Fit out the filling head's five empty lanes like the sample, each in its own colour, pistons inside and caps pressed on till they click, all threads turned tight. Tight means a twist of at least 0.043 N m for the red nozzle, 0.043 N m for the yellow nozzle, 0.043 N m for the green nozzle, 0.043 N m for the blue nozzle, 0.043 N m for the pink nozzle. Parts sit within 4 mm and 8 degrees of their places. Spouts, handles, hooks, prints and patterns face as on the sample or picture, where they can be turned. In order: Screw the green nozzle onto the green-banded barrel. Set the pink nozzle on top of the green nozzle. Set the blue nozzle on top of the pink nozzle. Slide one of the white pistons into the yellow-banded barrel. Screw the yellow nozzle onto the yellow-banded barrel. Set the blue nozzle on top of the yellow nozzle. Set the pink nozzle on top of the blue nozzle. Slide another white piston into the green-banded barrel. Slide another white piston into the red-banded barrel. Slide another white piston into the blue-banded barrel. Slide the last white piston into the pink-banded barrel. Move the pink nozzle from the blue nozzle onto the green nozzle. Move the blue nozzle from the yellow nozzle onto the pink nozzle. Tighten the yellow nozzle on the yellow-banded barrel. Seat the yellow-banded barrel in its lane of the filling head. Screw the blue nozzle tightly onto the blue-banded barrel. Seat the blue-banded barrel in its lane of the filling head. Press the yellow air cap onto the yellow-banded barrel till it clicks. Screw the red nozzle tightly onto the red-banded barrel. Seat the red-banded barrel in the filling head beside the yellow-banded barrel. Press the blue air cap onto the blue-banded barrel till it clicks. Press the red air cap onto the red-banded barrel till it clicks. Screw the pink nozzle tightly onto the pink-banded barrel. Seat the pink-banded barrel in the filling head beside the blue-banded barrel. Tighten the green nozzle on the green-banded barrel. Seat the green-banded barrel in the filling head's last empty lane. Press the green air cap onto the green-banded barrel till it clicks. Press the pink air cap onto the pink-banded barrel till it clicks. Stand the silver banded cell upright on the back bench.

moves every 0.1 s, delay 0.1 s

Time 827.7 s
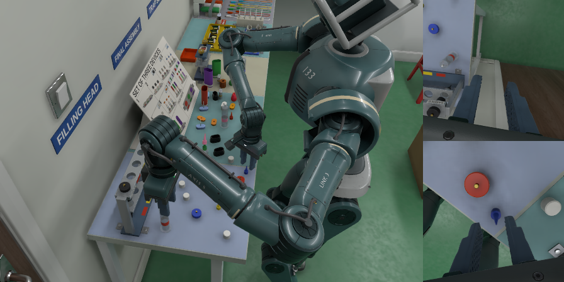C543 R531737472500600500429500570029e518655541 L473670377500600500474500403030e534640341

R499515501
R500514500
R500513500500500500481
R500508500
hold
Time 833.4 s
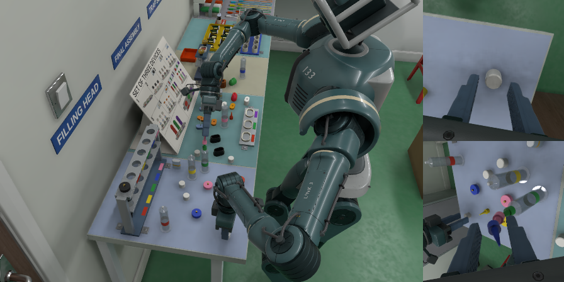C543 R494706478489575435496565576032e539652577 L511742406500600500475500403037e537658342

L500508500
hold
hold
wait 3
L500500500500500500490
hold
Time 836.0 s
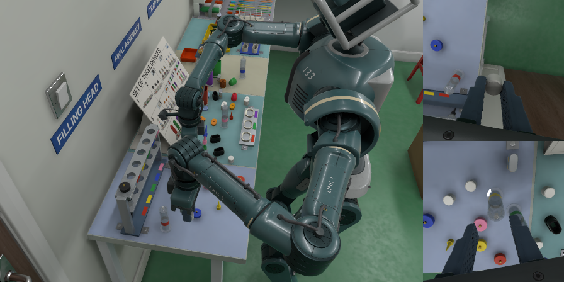C543 R482713466500600500500500600040e515639531 L483688384500600500475500403021e542643337

L479461483e486494506
L483468486e486495506
L487477490e489495506
L493488494e494498504
Le498498502
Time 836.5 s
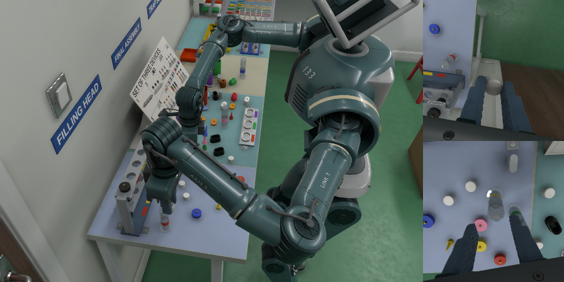C543 R482713467500600500500500600040e515638531 L474670377500600500475500403021e535640340

R500500500
hold
R500502500
R499510502
R498518503
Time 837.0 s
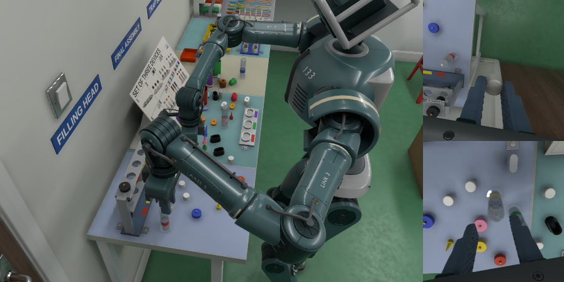C543 R482714467500600500500500600040e515639531 L474670377500600500475500403021e535640341

R498522503
R499522501
R500522500
R500519500500500501478
R500511500
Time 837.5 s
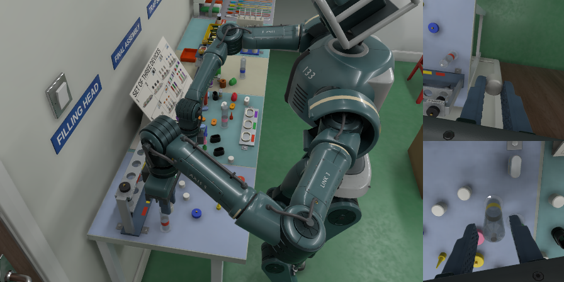C543 R482726468500600500500500600040e515645530 L474670377500600500475500403021e535640341

R500503500500500500500
hold
hold
hold
R500500500500500500492
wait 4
R500486500498501500500
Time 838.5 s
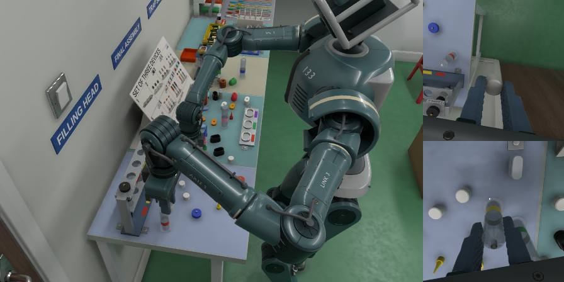C543 R481728468500600500500500600025e515647530 L474670377500600500475500403021e535640341

R501471499494503501500 L500500503501500499500
R501461500484507502500 L503499514506495498500
R502455500473510502500 L506498527511488497500
R502449500466512501500 L510497542517482495500
R503447500464513500500 L512496553522479492500
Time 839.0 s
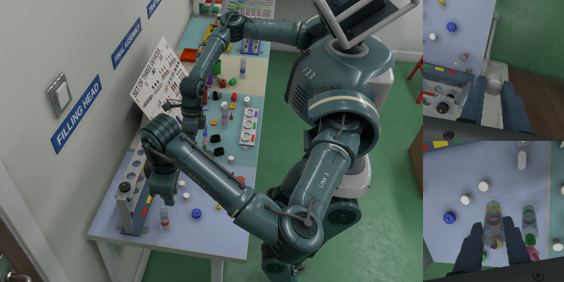C543 R482709467495595471511530595025e518641545 L475670385502599512487512402021e534640341

R504446500463513498500 L513495556524477489500
R505447502463511496500 L513495556524477487500
R507453509462509495500 L513494557524478485500
R510460516462508494500 L513493557524480483500e501503499
R514467525461507493500 L513492557524481481500
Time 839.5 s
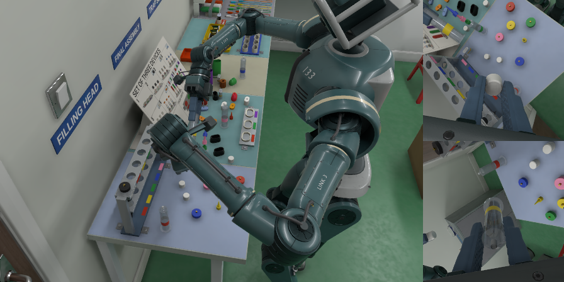C543 R485681470486555418530582549025e536651574 L483667416510583556535549420021e534643341

R518474532461505492500 L513492555523482479500
R520480536463503492500 L513492554522484477500
R520484537466501493500 L512492552521486477500
R516488533472500494500 L511491551521489476500
R512492524479499496500 L511491550521491475500e488513509
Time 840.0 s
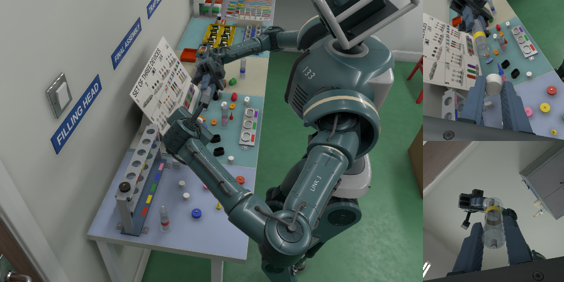C543 R496668489483494402544589487025e565675585 L490662446515547587576550459021e532647343

R506496513487499498500 L509493540517493479500e489513510
L506495529512495485500e491512509
L503497515507498492500
L501499505
hold
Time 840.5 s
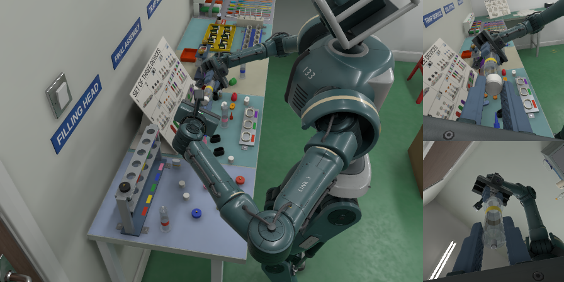C543 R498666493483479404546585474025e572681585 L493659462517521596592533477021e526654348

hold
L500505509499499500500
L500510518
L500509520499499501500
L500507516
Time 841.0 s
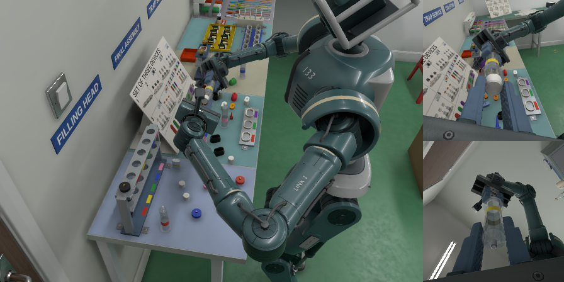C543 R498666493483479404546585474025e572681585 L493662467516522596592533477021e524655350

L501504511
L501503509
L501503509
L501502508
L501501505
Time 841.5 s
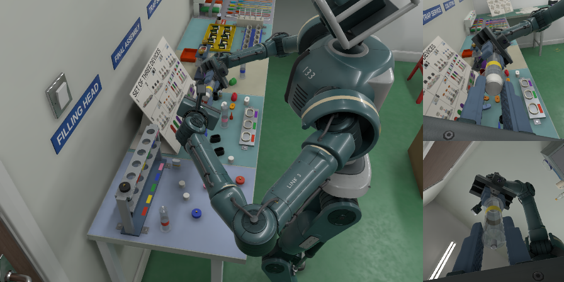C543 R498666494483479404546585474025e572681585 L494664473515522596592533478021e520656354

hold
hold
L501501503
L501501504500500500516
hold
hold
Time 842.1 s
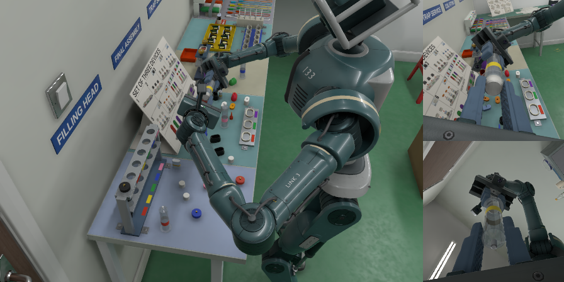C543 R498667494483479404546585474025e572681585 L494664475515522596592533478021e519657355

hold
L500499498
L498497486
R501500501501500500500 L495495471498500499500e515490484
R503502507508501503500 L493498459491498495500
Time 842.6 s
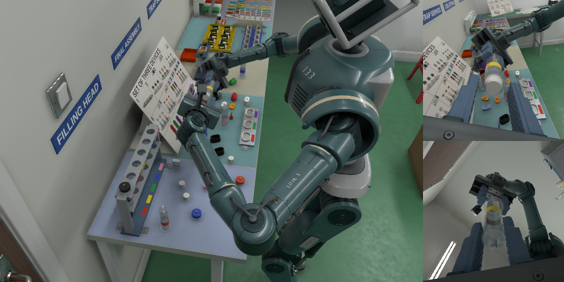C543 R498666493483479404546585474025e572681585 L494664473515522596592533478037e520657353

R506506514516502508500 L491501454483496491500
R510509524525501513500 L490505450477494489500
R513512531532499515500 L489507448474492488500
R515513536536496517500 L488508446473490488500
R516514538538494518500 L488507446473489488500
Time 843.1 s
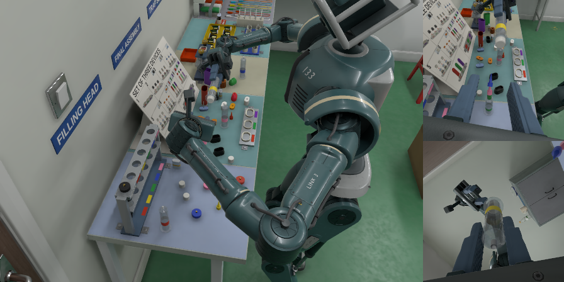C543 R502670503483512402531595507025e578666593 L489665447513550586597511479037e531645343

R516514540538491517500e510480506 L488507445473487489500e508485495
R516513542538488515500e509476505 L488506445474486491500
R516512543538485513500 L487505444474485492500
R517511543538482511500 L487505444474484494500
R517513543537480508500 L487505444474483495500
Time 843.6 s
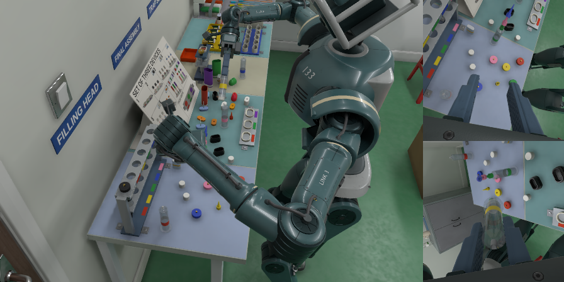C543 R512677525486571431495569572025e585650598 L482668417508583556599487504037e535638341

R515514542536479505500 L487504444474482496500
R513526535532480502500 L488504443474482498500
R510539527527482500500 L488503445476482500500
R507548516520485499500 L489501454480485501500
R503550507514490499500 L492501467485489501500
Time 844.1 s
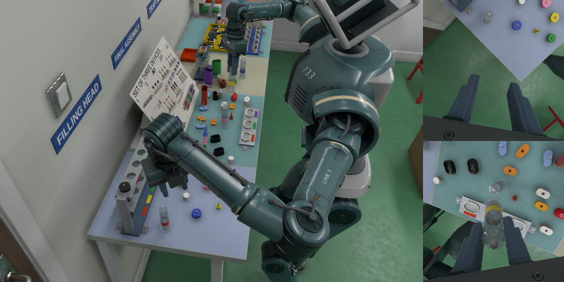C543 R519690546495598483460514591025e583649598 L476670386502599514590492542037e536636340

R501542503509494499500 L496501483491494501500
R501530501506496500500
R501516500503498500500
R500505500
L499500500
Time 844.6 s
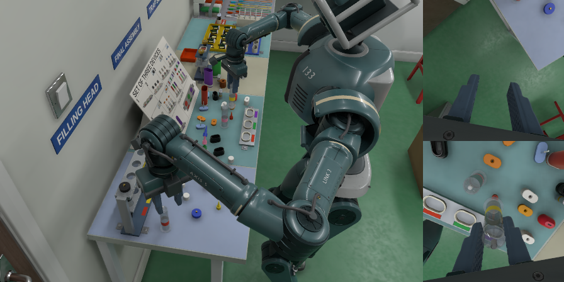C543 R520709548498600500450499586025e579656596 L474670377500600500586500552037e536636340

hold
hold
hold
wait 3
R500509501
R500517502
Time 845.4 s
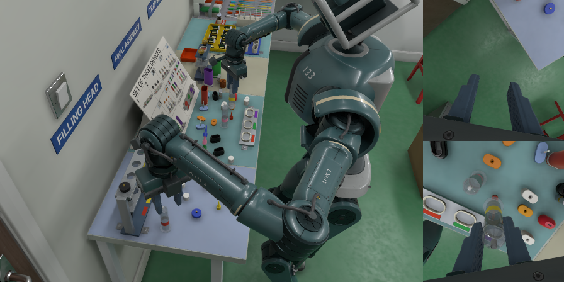C543 R520709548498600499450499586025e579656596 L473670377500600500586500552037e536636340

R500518502
R500516501501500500500
R500514500
R500515500
R500520501
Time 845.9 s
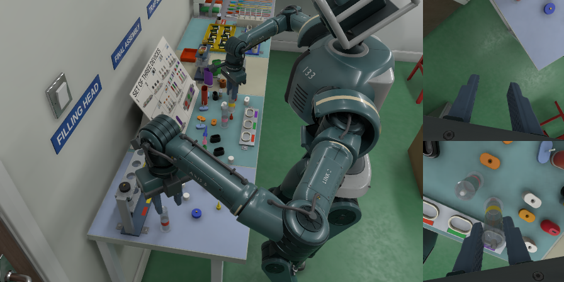C543 R520718549498600500450499587025e580659596 L474670377500600500586500552037e536636340

R501523501
R501523500
R501521500
R501514500
hold
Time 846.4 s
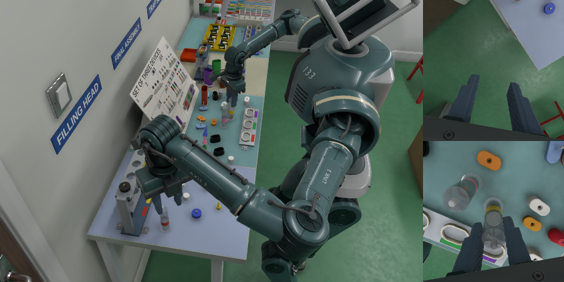C543 R520728549498600500450498587025e580661595 L474670377500600500586500552037e536636340

hold
hold
R501493500
R501480500
R500467500
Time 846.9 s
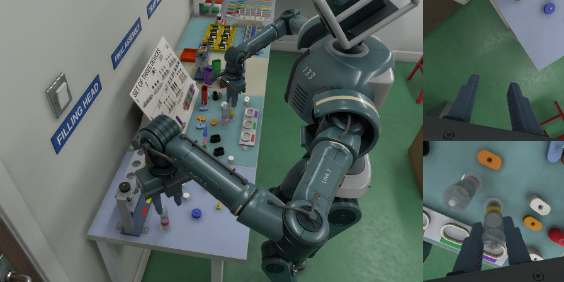C543 R520725549498600500450499587025e580661595 L473670377500600500586500552037e536636340

R500461500499500500500
R500457500498501500500
R499454499497502500500e501483504
R498452497495503500500
R495452493493504500500
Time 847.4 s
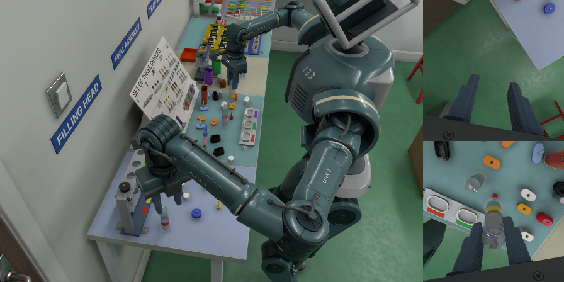C543 R520702549497600497452502588025e580654597 L473670377500600500586500552037e536636340

R489457484490506500500
R482465474488509501500
R476474465485510501500 L500500500
R473481460483511500500
R471484458482511499500
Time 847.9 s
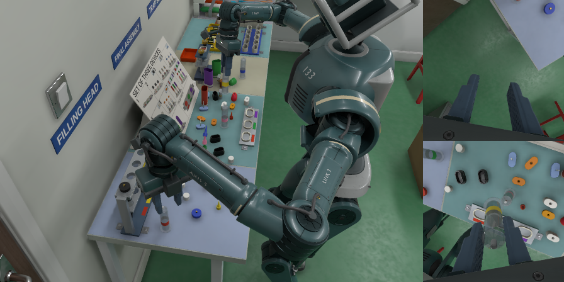C543 R511683536494597475465522591025e572652595 L474670377500600500586500552037e536636340

R471485458482511499500
R472485459482511499500
R472485459481510498500
R471484459481509497500e475507484
R472485461482509496500
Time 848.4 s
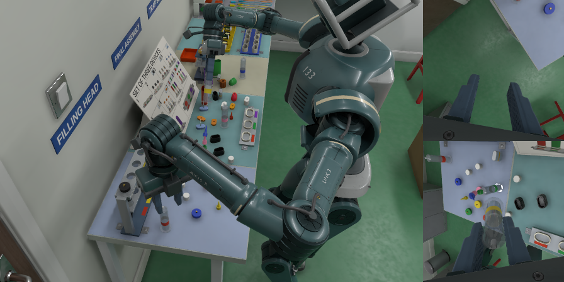C543 R495674513489582444484554583025e556658588 L474670377500600500586500552037e536636340

R478487468486508497500
R484490477490505498500
R491495488494503499500
hold
hold
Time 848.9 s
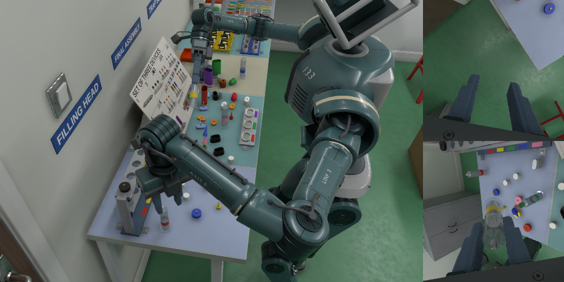C543 R486669500486570430495570571025e547661581 L474670377500600500586500552037e536636340

hold
hold
R500500500
R505506501499500500500
R513516502498501501500
R521526504497501502500
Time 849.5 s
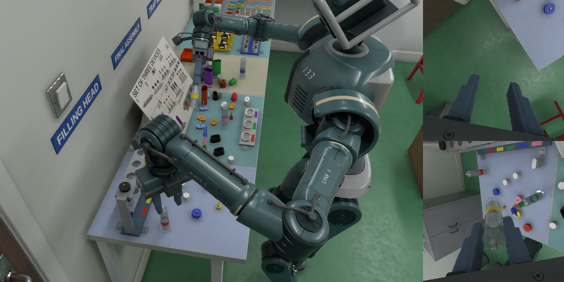C543 R487671500486570430495570571025e548662582 L473670377500600500586500552037e536636340

R526534505496501503500
R524534501496502503500
R517529495497501502500
R507523489498500501500
R500519485
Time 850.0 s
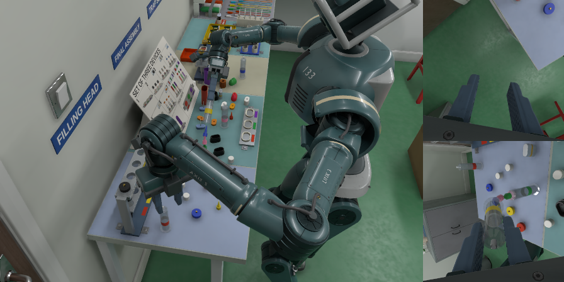C543 R498687500481564426493574566025e564669588 L474670377500600500586500552037e536636340

R497515484
R497512486
R497510488
R498508491502500500500
R498505492505500498500
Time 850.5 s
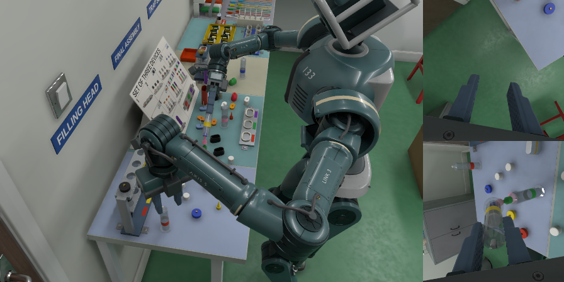C543 R497695492481564426493575566025e561674584 L474670377500600500586500552037e536636340

R498502493510500497500
R498503493514499496500
R498504493517499495500
R497504494516499495500
R498504494513499496500
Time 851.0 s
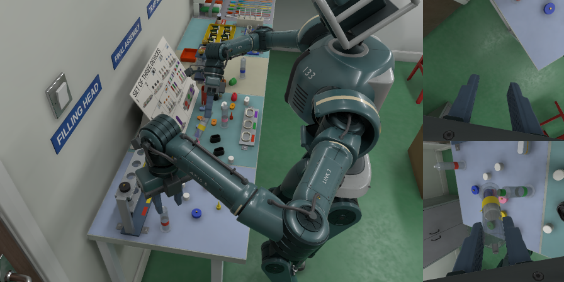C543 R495694487486580442496558581025e547670577 L474670377500600500586500552037e536636340

R500505494511499497500
R500507494509499497500
R499508495507500497500
R500509496507500497500
R500507496506500498500
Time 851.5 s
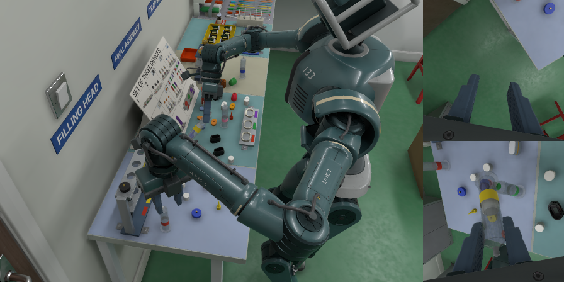C543 R494696484489587452497548588025e540668572 L474670377500600500586500552037e536636340

R500508496507500497500
R500507495507500497500
R500505495507500498500
R500505496507500498500
R500504496507500498500
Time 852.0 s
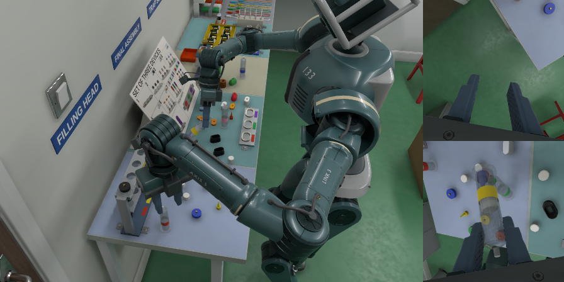C543 R494698482491593463498537593025e535667567 L474670377500600500586500552037e536636340

R500502496506500499500
R499502497505500499500
R499503497505500499500
R500503497505500500504
R500502498504500500500
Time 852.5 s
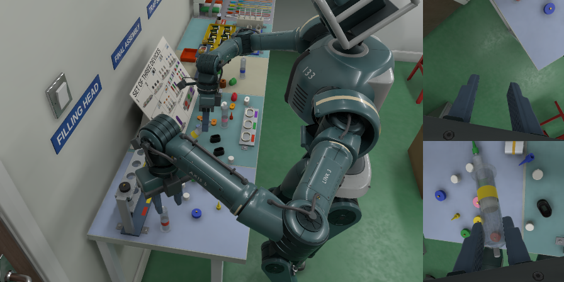C543 R494700480494596474499526596024e530665561 L474670377500600500586500552037e536636340

R499502498504500499500
R500502498503500499500
hold
hold
hold
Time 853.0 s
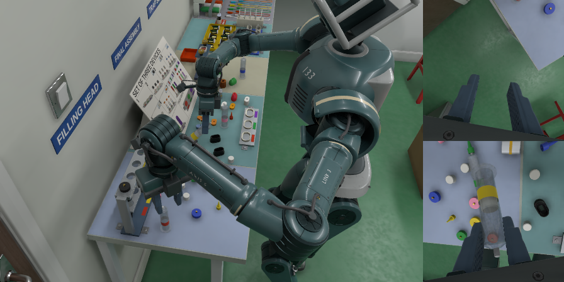C543 R494701479495598479500521598024e527664558 L474670377500600500586500552037e536636340

hold
hold
hold
hold
hold
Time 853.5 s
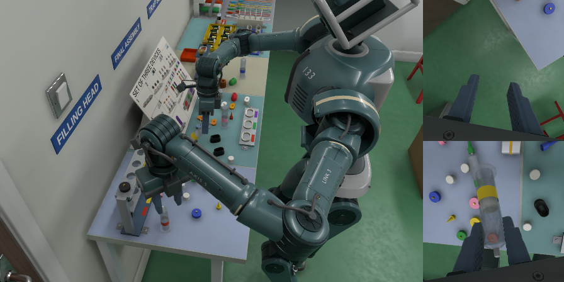C543 R494701479494597478500522598024e528664558 L474670377500600500586500552037e536636340

hold
R500497503496500501500
R500494505492500501500
R501493507491500501500
R501494506492500502500
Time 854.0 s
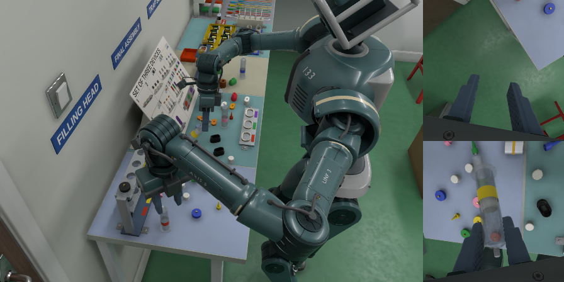C543 R494699481493595471499529596024e530665561 L474670377500600500586500552037e536636340

R501497503495500501500
hold
R500500500
hold
hold
R500499497505500499500
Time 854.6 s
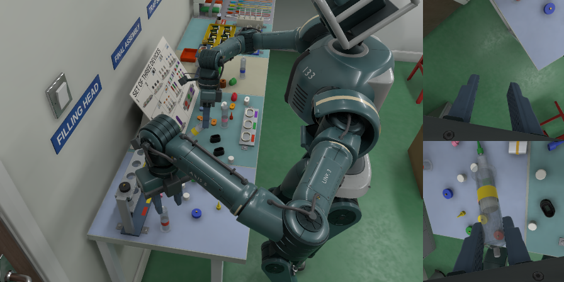C543 R494698482492593465499535594024e533666565 L474670377500600500586500552037e536636340

R499497496509500499500
R500491501503500500500
R501487507494500501500
R502487512488500502500
R503489514487500502500
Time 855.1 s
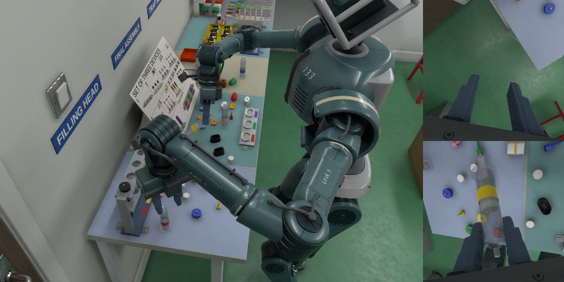C543 R494694483492594466499534594024e532663564 L474670377500600500586500552037e536636340

R503492515487500502500
R502493515487500502500
R502492516487500502500
R503489518488500502500
R504483523491499501500
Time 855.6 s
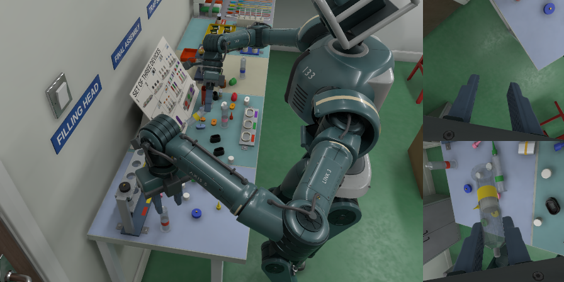C543 R496688493488580442497558581024e549667580 L474670377500600500586500552037e536636340

R503480527495499501500
R493487529503500499500
R483500530512500498500
R480521526518500497500
R484540522521500497500
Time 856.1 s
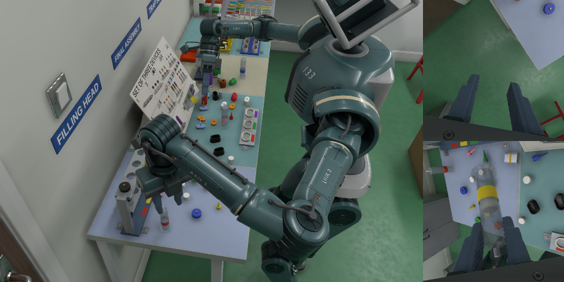C543 R492684507489585448497552585024e552663584 L474670377500600500586500552037e536636340

R491550516522500497500
R496552511522500497500
R498553508521500497500
R498551508520500497500
R499543506517500497500
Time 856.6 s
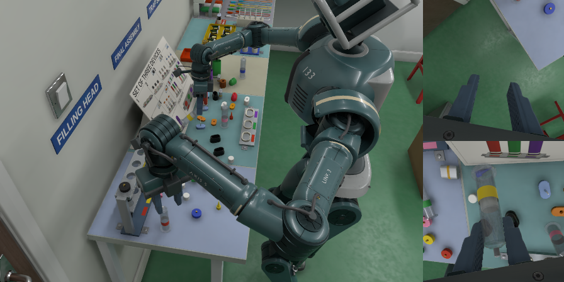C543 R488712514496599485499515599024e544665577 L474670377500600500586500552037e536636340

R500530505512500498500
R500516503506500500500
R500505501502500500500
hold
hold
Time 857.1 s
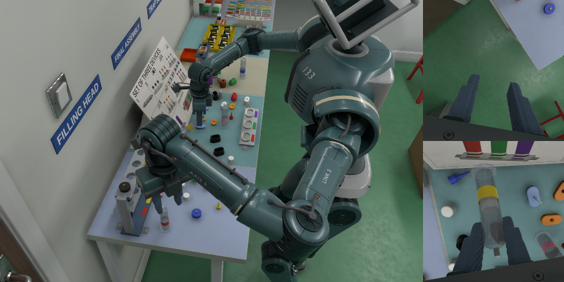C543 R488723516498600501499499600024e540669571 L474670377500600500586500552037e536636340

R500500499496507497500 L505510508500500500494
R501500499491515494500 L510521518
R502500499486524488500 L514530525
R501500498483531483500 L516534529
R501499497483535478500 L517536530
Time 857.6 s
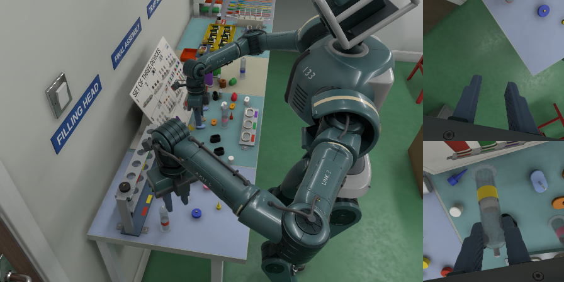C543 R489723516510598483528513595024e541671572 L479680385500600499586500552031e536638340

R501498497483536474500 L517536530
R501498497486533472500 L517536531e493504502
R501498498489527473500 L517536531501501500500
R501498499492519479500 L517536530
R501499500495512485500 L518536530
